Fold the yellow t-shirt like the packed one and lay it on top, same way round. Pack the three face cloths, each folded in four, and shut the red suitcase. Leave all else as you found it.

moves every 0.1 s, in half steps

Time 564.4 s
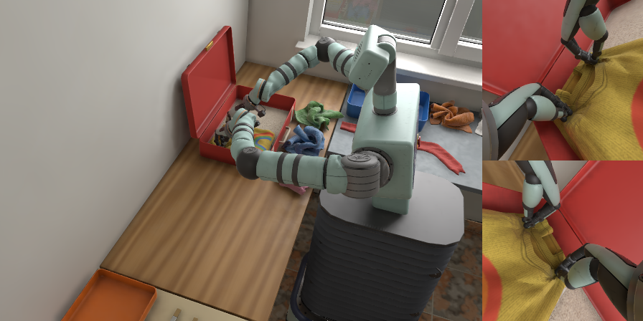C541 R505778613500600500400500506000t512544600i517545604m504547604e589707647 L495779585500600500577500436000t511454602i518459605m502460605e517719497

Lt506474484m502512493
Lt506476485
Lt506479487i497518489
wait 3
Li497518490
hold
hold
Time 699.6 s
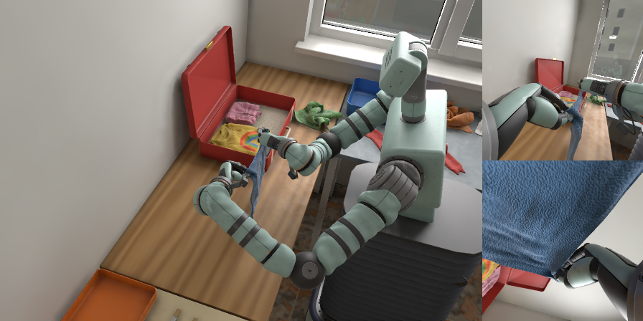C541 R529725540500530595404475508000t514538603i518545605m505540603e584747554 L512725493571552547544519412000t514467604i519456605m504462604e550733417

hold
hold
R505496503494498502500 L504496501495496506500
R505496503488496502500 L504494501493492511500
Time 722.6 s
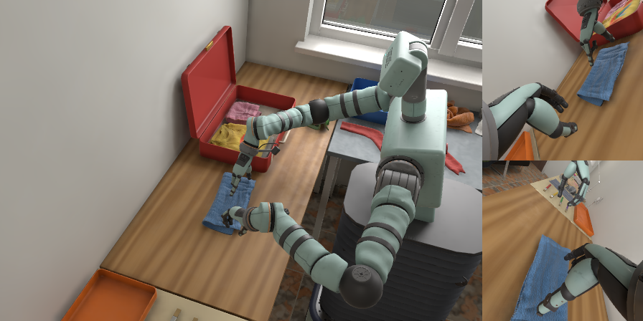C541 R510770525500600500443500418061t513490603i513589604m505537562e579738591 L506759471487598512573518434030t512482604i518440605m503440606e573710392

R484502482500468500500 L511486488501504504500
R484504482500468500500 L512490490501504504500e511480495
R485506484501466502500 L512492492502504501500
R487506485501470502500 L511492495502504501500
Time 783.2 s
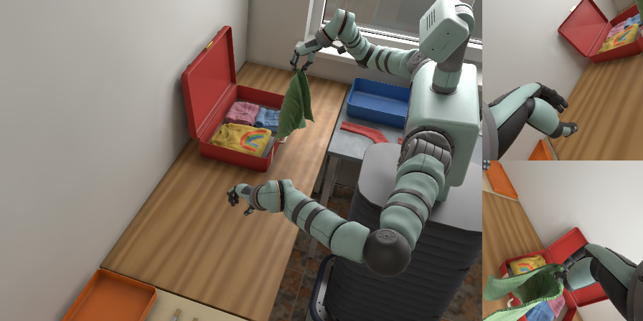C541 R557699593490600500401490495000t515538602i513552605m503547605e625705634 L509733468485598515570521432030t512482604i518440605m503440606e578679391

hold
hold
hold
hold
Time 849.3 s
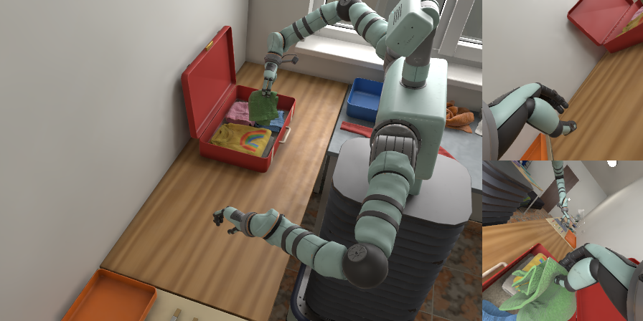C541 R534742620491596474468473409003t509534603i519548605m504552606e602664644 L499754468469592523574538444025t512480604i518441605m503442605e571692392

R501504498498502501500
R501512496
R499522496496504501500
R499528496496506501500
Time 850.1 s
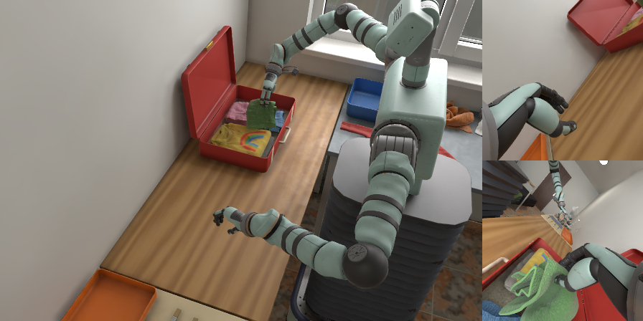C541 R534753619487594470462467414003t509534603i519548605m504552606e601672644 L499754468469592523574538444025t512480604i518441605m503442605e571692392

R504528507493504504500
R507526515493504504500
R510522518493502504500
R510518520493502504500
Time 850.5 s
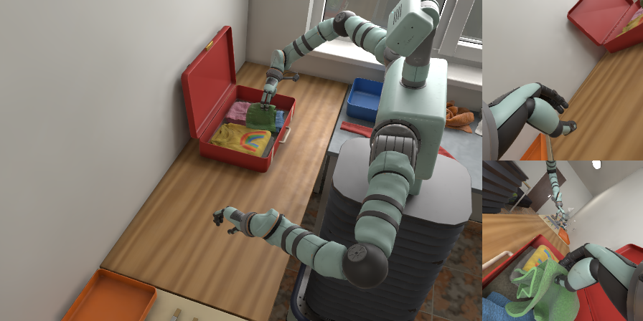C541 R535759622484592465461461417003t509535603i519548605m504552606e601679644 L499754468469592523574538444025t512480604i518441605m503442605e571692392

R511514524
R512512528496500501500
R512510528
R512508528499500502500m500486494
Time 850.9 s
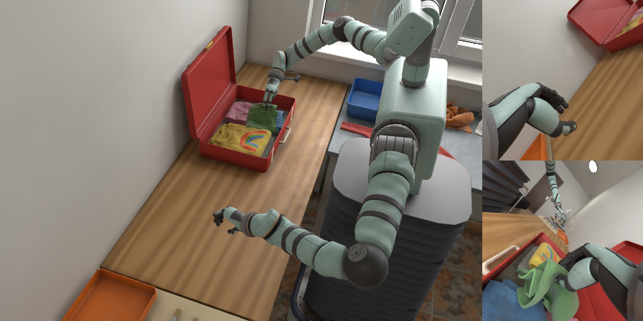C541 R537762628482591463461459418003t509535603i519548605m504552606e602684644 L499754468469592523574538444025t512480604i518441605m503442605e571692392

R513508530
R511508528502498499500
R511508528504498499500
R512508528506500498500
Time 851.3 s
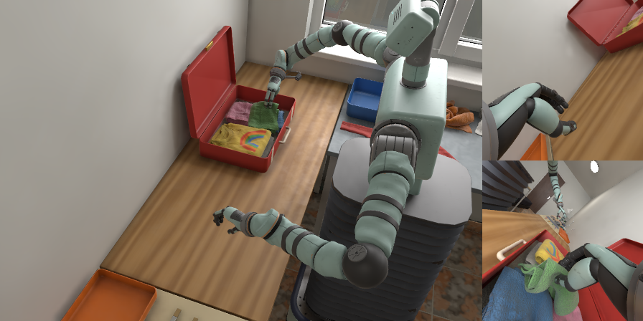C541 R539764635483592464461460417003t509535603i519548605m505552606e601688643 L499754468469592523574538444025t512480604i518441605m503442605e571692392

R512508526507498496500
R512508526507498496500
R510510526508498498500
R510510526510498497500
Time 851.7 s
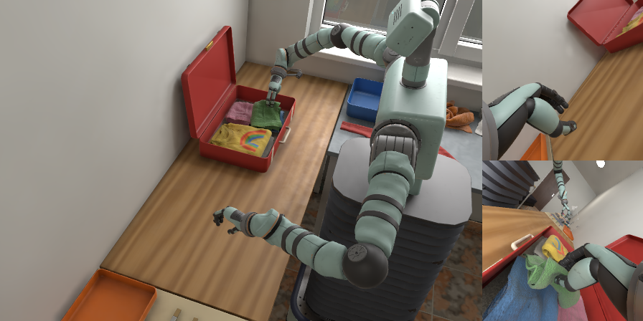C541 R541767641486594469462466414003t509534603i519548605m505552606e600690642 L499754468469592523574538444025t512480604i518441605m503442605e571692392

R511512524511498495500
R511512524513498494500
R509514522515500493500
R508516519517500493500
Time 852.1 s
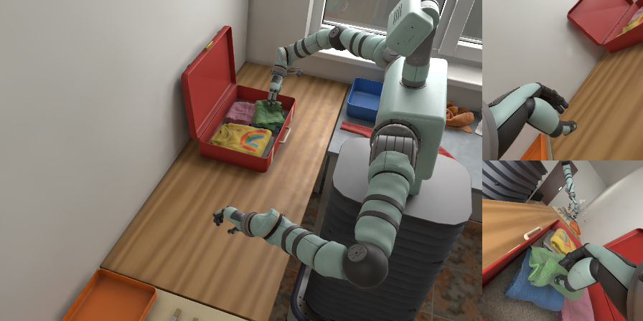C541 R543771647491597478461476411003t509534603i519548604m505552606e599692641 L499754468469592523574538444025t512480604i518441605m503442605e571692392

R507512515515500493500
R505508509513500496500i498482492m499487494
R503504503
hold
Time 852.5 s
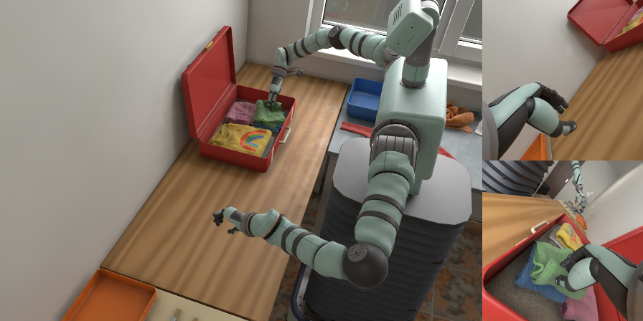C541 R544773649493599486461484410003t507534603i515547605m503551606e599691641 L499754468469592523574538444025t512480604i518441605m503442605e571692392

Rt509529485i501482491
Rm501487494
hold
Rt509527487i501484493m501488495
Rt508521491i502488495m501490496
Rt507519492i500489495m501491496
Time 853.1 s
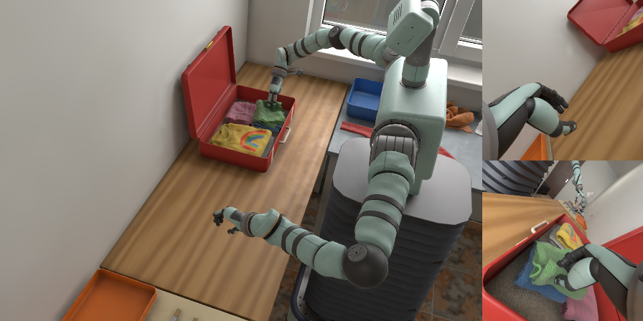C541 R544773649493599486461484410002t509534604i520545604m503551606e599691641 L499754468469592523574538444025t512480604i518441605m503442605e571692392

Rt505513495i497494497m501493497
R504498499502500499500t505503499i498500500m500496499
Rt504493501i499506501m500501499
R502496499t504494501i499504501m500499499
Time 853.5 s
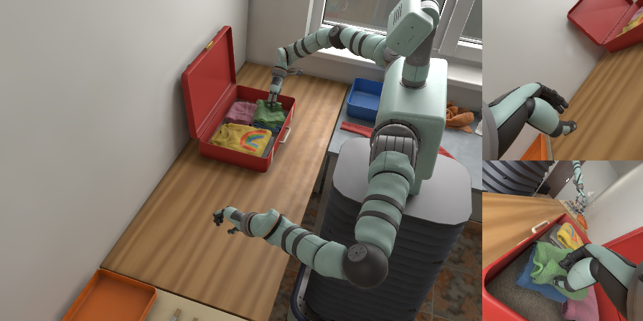C541 R544773649494599486461485409008t511530604i518549605m503552606e599690641 L499754468469592523574538444025t512480604i518441605m503442605e571692392

Rt503490501i499509501m500504499
Rt502495500i499504500m500502499
Rt501493500i500507500m500506500
Rt500499500i500501500m500502501
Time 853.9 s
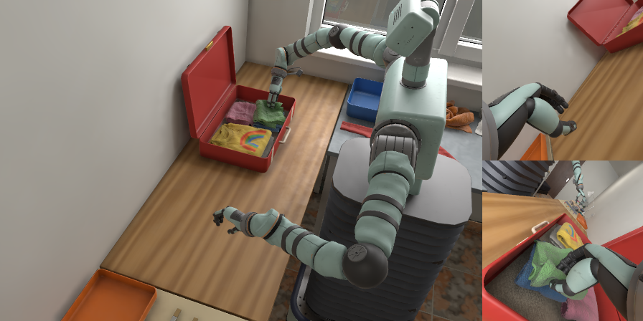C541 R544773649494599486461485409021t513522605i517556605m503555605e599690641 L499754468469592523574538444025t512480604i518441605m503442605e571692392

Rt500495500i500506500m500506501
R502496499502500499500t500498500i500502500m500502500
Rt500493500i500507500m500507500
Rt500499500i500501500m500501500
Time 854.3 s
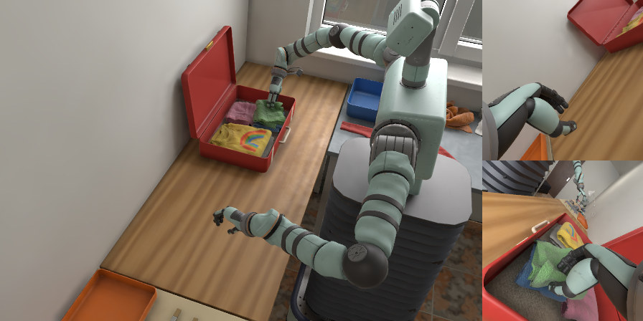C541 R544773649494599487460486409030t513518605i517561606m503561605e599690642 L499754468469592523574538444025t512480604i518441605m503442605e571692392

Rt500494500i500505500m500506500
R502496499t500499500i500501500m500501500
R502484501t500493500i500506500m500507500e492490500
R505468503498500501500t500499500i500501500m500501500
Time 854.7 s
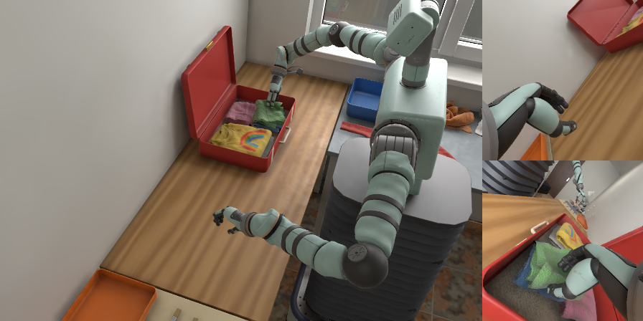C541 R544771649494599487461486409038t513514605i517565606m503565606e598688642 L499754468469592523574538444025t512480604i518441605m503442605e571692392

R506456505496500501500t500495500i500505500m500505500
R506452507496500501500
R507450508496502501500
R510452505496504501500
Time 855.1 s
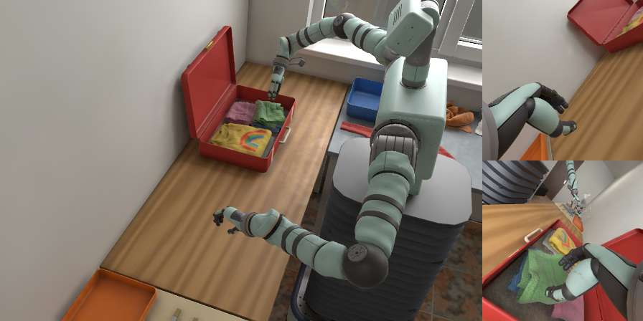C541 R545761651493598484460483410045t513511605i517568606m503568606e601681644 L499754468469592523574538444025t512480604i518441605m503442605e571692392

R510454505494502502500
R510456505494502502500
R510464505
R509474503498502501500
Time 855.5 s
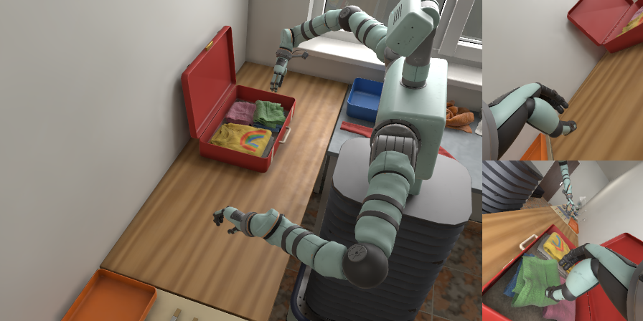C541 R547753652491598482458480411045t513511605i517568606m503569606e606675646 L499754468469592523574538444025t512480604i518441605m503442605e571692392

R506484500
hold
hold
hold
R503500495t500501500i500499500m500499500
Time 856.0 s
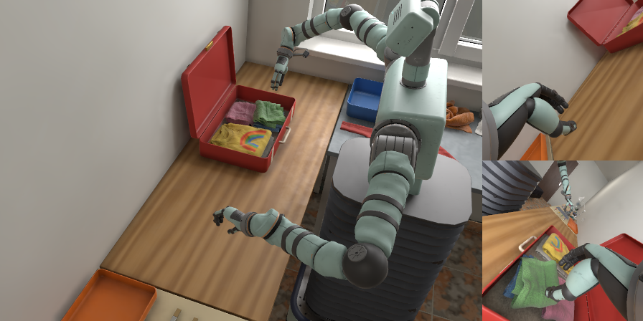C541 R547752652491598481458479412045t513511605i517568606m503568606e607674646 L499754468469592523574538444025t512480604i518441605m503442605e571692392

R503504489t500503500i500497500m500497500
R506508484502502499500t500505500i500498500m500498500
R507512481504504499500t501511498i500494499m500496499
R506512479504504499500t500503500i500496500m500496500
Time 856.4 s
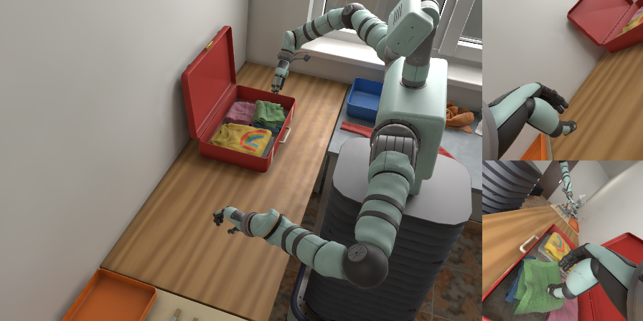C541 R548755649492598483456481412034t513518604i517564605m503565605e608673647 L499754468469592523574538444025t512480604i518441605m503442605e571692392

R506512479504502499500t500508499i500494499m500496499
R504514480504502499500t499499500i500499500m500498500
R505514482t500503500i500495500m500495500
R507514481502502499500
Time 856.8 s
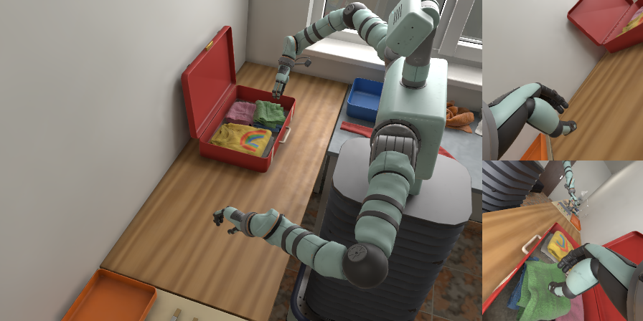C541 R549759645492599486455484412028t513520604i517560605m503561605e609673647 L499754468469592523574538444025t512480604i518441605m503442605e571692392

R505514482503504497500t500503500m500495500
R505514482503504497500t500503500i500496500m500495500
R505514482504502499500t500505499i500496499m500498499
R506514484504502499500t501515496i500490497m500495498
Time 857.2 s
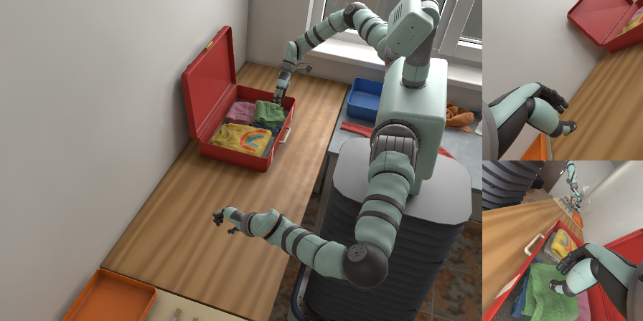C541 R550763641494599489452487413018t513524604i517555605m503556605e610672647 L499754468469592523574538444025t512480604i518441605m503442605e571692392

R506516484t500502500i500497500m500496500
R505516482502502499500t500500501i500499501
R503516482504504499500t499497502i500500502m500497501
R505516482504504499500t499500501m500497500
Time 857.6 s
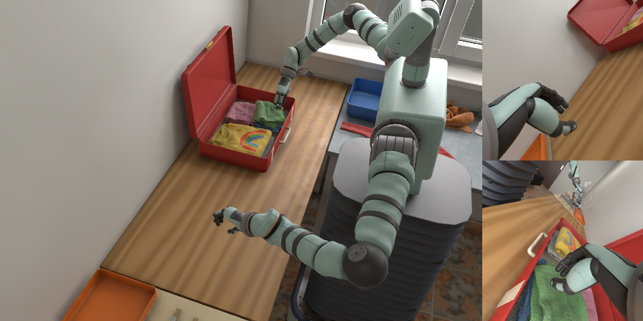C541 R550767637495599491450489414012t513527604i517551605m503551605e610673647 L499754468469592523574538444025t512480604i518441605m503442605e571692392

R505518482504502499500t500502500i500498500m500499500
R504518484504502499500t501513496i500491497m500495498
R502518487t500503500i500497500m500497500
R503520491501502498500t500504499i500497499m500499500
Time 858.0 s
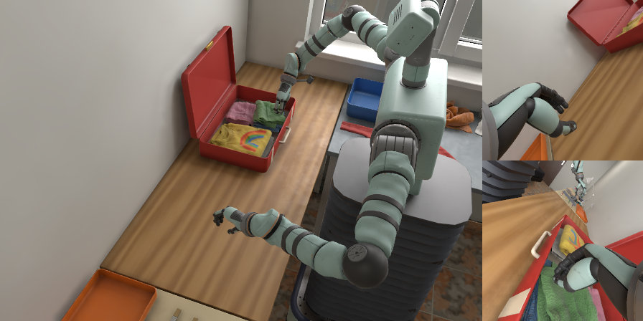C541 R551772634496600493449492414001t513534603i517546605m503548604e609675647 L499754468469592523574538444025t512480604i518441605m503442605e571692392

R502522493501502498500t501509496i500493497m500497499
R501522496502502499500t500498501i500501500m500501500
R501522498t501504499i500497499m500498499e486516494
R499514498t500497502i500501501m500501501
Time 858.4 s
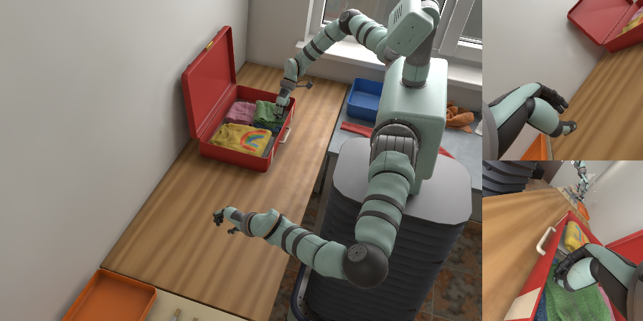C541 R551777633497600494448493415000t513535603i518545604m503547604e607678646 L499754468469592523574538444025t512480604i518441605m503442605e571692393

R494504495t500497501i500502501m500502501
R489500491t500504499i500498499m500499500
R481496487t501513495i499492497m500496499
R480494487
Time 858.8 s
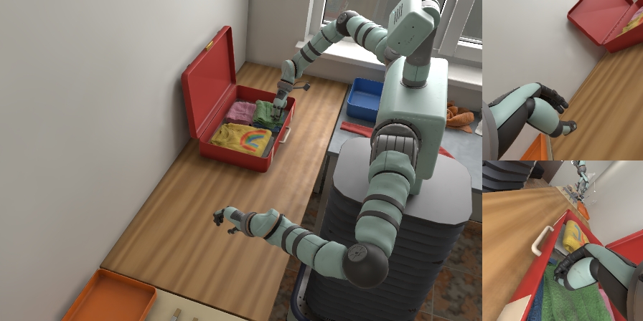C541 R547777631496600494448493415000t513537602i517544604m503545604e604679645 L499754468469592523574538444025t512480604i518441605m503442605e571692393

R484494490t501509497i499494498
R494496493t502506498i500495498m500499500
R499498496t501503499i500496499m500501500
Rt501501500i500497500m500501501
Rt501500501i500499500
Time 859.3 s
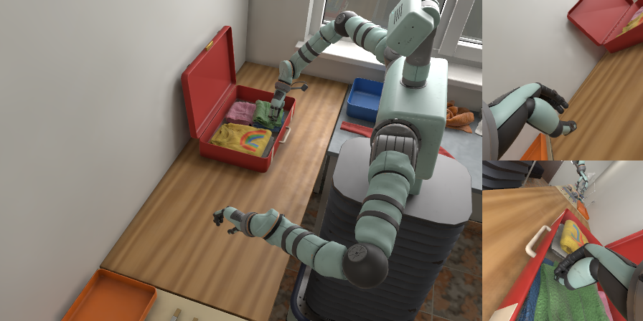C541 R546777630496600494448493415000t512537603i517545605m503545604e603680645 L499754468469592523574538444025t512480604i518441605m503442605e571692393

Rt501499501m500501501
hold
R502496499t501499500
R499494498i500499500
R496494495t500499500
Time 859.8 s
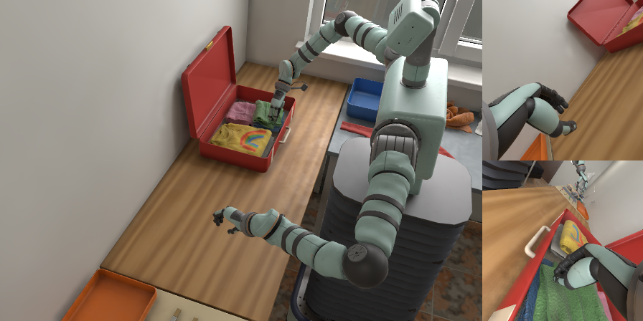C541 R545777630496600494448493415000t513535604i518545605m503545604e603679645 L499754468469592523574538444025t512480604i518441605m503442605e571692393

R494494493t500499500
R492494494i499500500
R492494494i500501500
R491496492
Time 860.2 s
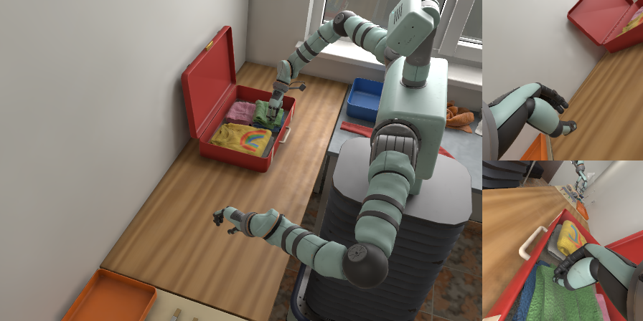C541 R543776628496600494448493415000t512534604i517545605m503545605e601679644 L499754468469592523574538444025t512480604i518441605m503442605e571692393

R491496492t500500501
R494496493
R496498495
R497498497i500499500
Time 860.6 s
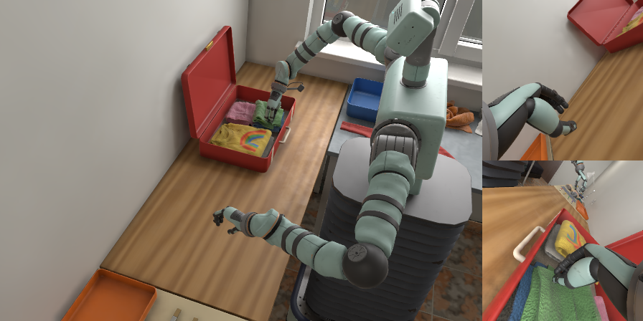C541 R542776627496600494448493415000t512534605i518546605m503545605e600679643 L499754468469592523574538444025t512480604i518441605m503442605e571692393

hold
hold
R502494499
R502484499
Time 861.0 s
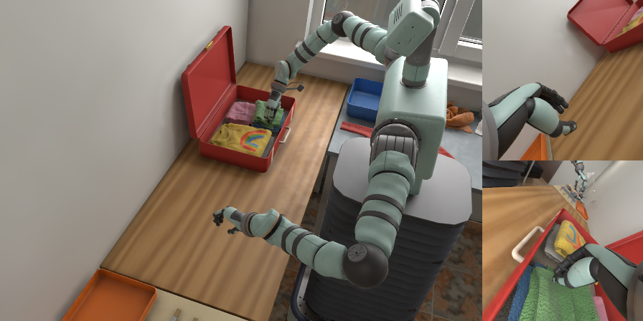C541 R541776627496600494448493415000t512534605i518545605m503545605e600679643 L499754468469592523574538444025t512480604i518441605m503442605e571692393

R502468501499504502500t500499499i500501500m500501500
R501448502495514504500t500495500i500505500m500505501
R498434501493520504500t500497500i500503500m500502501
R494426500493526506500t500494500i500506500m500505500
